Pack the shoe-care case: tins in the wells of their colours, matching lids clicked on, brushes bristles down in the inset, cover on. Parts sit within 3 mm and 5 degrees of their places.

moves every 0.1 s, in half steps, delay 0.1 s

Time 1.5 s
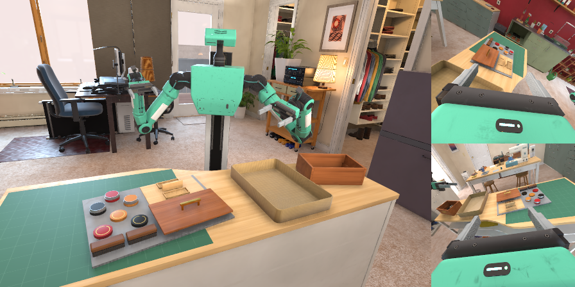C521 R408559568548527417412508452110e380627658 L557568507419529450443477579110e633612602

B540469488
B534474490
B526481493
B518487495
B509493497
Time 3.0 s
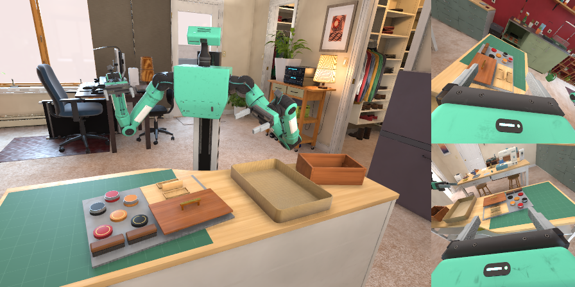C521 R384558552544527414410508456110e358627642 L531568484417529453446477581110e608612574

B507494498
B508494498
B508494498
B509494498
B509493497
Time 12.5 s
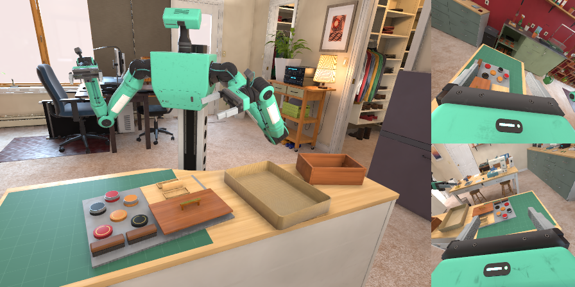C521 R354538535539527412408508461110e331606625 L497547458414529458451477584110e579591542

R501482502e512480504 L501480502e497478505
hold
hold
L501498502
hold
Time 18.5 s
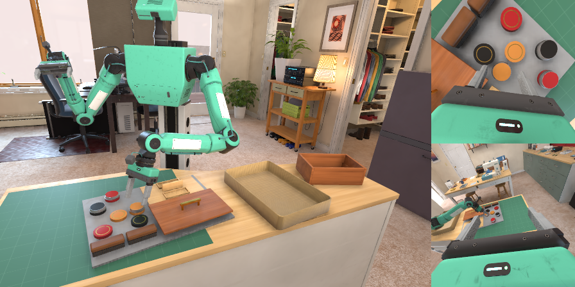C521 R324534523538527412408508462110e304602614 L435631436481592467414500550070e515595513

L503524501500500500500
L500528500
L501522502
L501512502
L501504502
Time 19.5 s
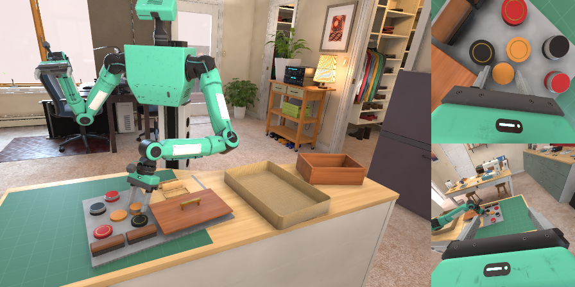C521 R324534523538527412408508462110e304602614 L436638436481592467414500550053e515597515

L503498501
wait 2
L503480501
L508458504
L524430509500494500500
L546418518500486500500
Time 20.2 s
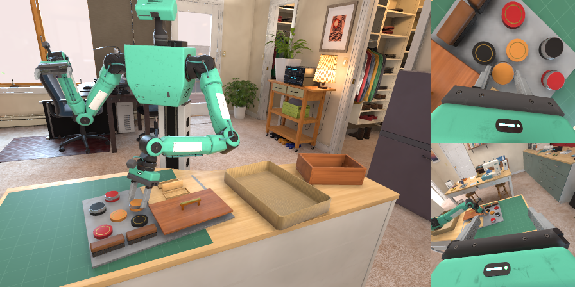C521 R324534523538527412408508462110e304602614 L436633437481592467413500550053e516596514

L575428528500478500500e552492517
L597454537500472500500e566498535
L611476543500470500500e577498548
L613484543500468500500
L613488543502468499500
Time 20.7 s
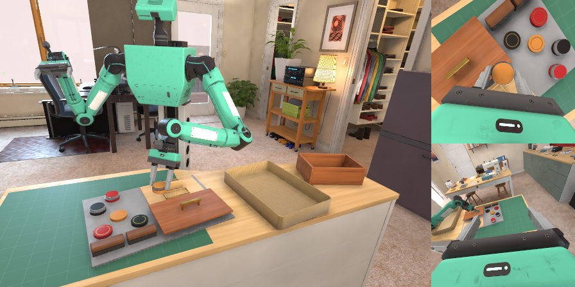C521 R324534523538527412408508462110e304602614 L458619445489592463405501530053e531594521

L614490544502466499500
L614490544500466500500
L614490544500468500500
L614488544500468500500
L611488543500468500500e568466566
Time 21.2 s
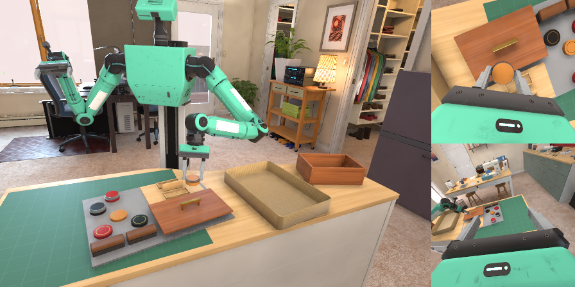C521 R324534523538527412408508462110e304602614 L484617455499592461400500504053e552589536

L612488545501468497500
L612490545501468497500
L614488544500466500500
L613488547500466500500
L613488547501468497500e550442574
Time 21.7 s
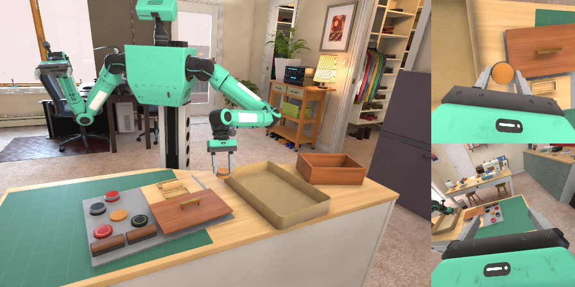C521 R324533523538527412408508462110e304602614 L516613468511592462404500472053e570576555

L613488547501468497500e537456580
L613488547500468500500e520478586
L613488547500466500500e506500589
L615488548499466498500e492516585
L615488548501466497500
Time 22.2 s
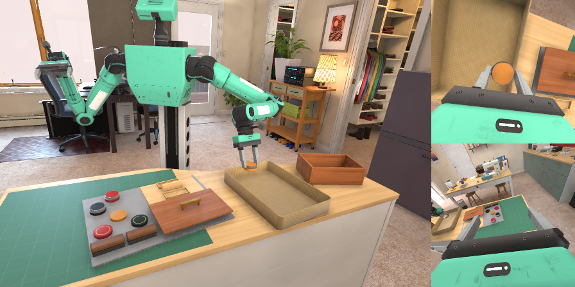C521 R324533523538527412408508462110e304602614 L544610480521592467416500446053e578567576

L613490549501468497500
L613492547499468498500
L611496548499470498500
L611498549502472499500
L611502549502474499500
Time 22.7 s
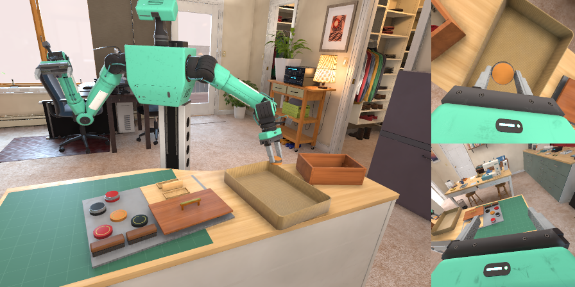C521 R324533523538527412408508462110e304602614 L573608492530592474433501425053e574572595

L611504549500476500500
L611508549499478498500e487502538
L611510548499480498500
L609510548499480498500
L608510546500480500500
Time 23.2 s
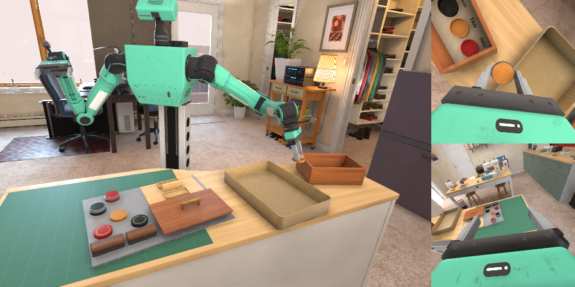C521 R325533523538527412408508462110e304602614 L602609504535592480450500414053e570573605

L609510548502480499500
L609510548500482500500
L609510548499482498500
L604510548499480498500
L599508545499482498500
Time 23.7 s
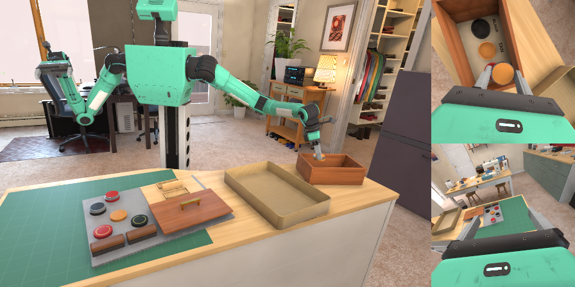C521 R325533523538527412408507462110e304602614 L630612516537592486465500406053e570573607

L588508538500484500500
L566504529502488499500
L540502518501492497500
L518500509499496498500
L503498503
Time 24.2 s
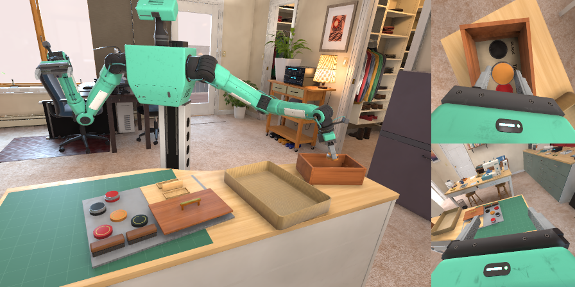C521 R325533523538527412408507462110e304602614 L648613524539592491476501403053e572571604

hold
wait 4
L496498501
hold
hold
hold
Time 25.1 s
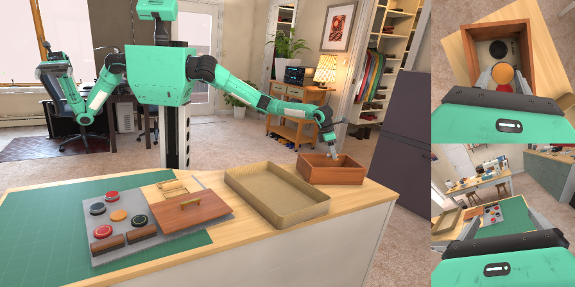C521 R325533523538527412408507462110e304602614 L648613523539592491476501403053e572571604

L492514501
L485534501501500502500
L487562500
L496578499
L498574501
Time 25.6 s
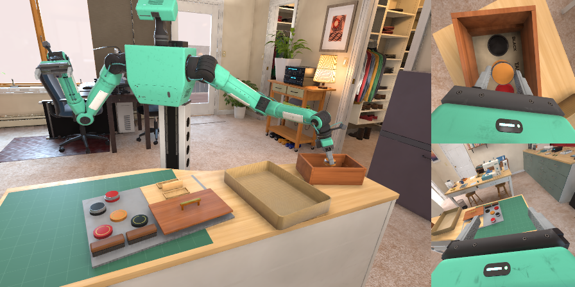C521 R325533523538527412408507462110e304602614 L646623523538592492476501403053e571573604

L498554501
L498534501
L499522503
L499512503
L497510503500502500510
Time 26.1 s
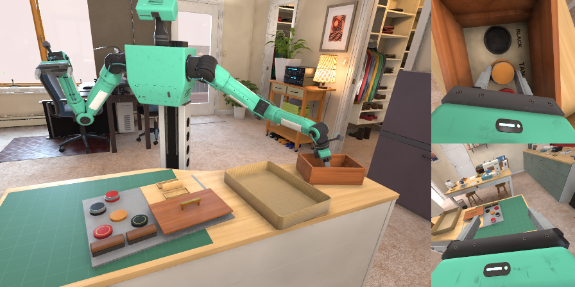C521 R325533523538527412408507462110e304602614 L646634523539592491476501403053e569577602

L498506501501502502508
L498506501501500502500
hold
hold
hold
hold
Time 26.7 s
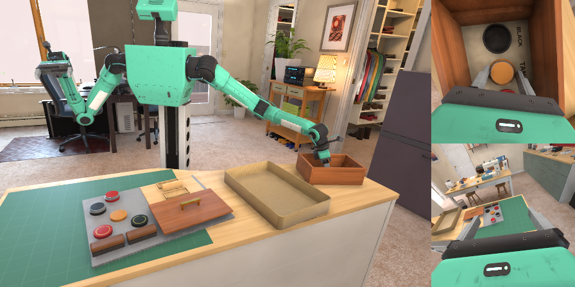C521 R325533523538527412408507462110e304602614 L646636523538592491476501403061e569577602

L499478503
L499456503
L494422500500502500500
L484402497500504500500
L455404485500512500500
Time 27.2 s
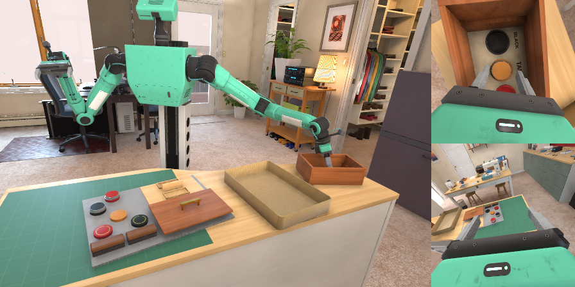C521 R325533523538527412408507462110e304602614 L645625523538592491475501403061e570575604

L426428474500518500509
L404460464500524500500
L392486460500528500500
L386500460500530500500
L385504458500530500500
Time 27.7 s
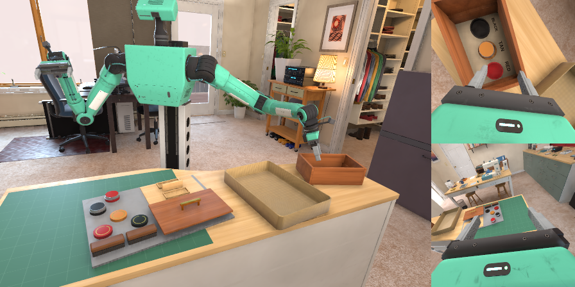C521 R325533523538527412408507462110e304602614 L624612515536592484457501410070e570572609

L386504460501528502500
L387504459501528502500
L387504457499530503500
L385504458498530501500
L385504458500528500500
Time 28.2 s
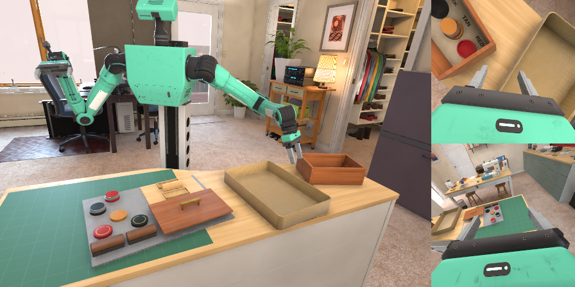C521 R325533523538527412408507462110e304602614 L595614503531592475435501424070e569574609

L386502460501528502500
L387502459501530502500
L386504460499530503500
L386502460498530501500e517492450
L386502462500528500500
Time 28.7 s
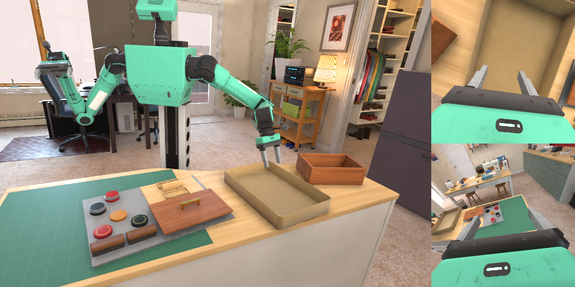C521 R324533523538527412408508462110e304602614 L565615492523592468418501443070e571574601

L386502460501528502500
L386502460501530502500
L388502461499530503500
L386502462499528503500
L384502461501528502500
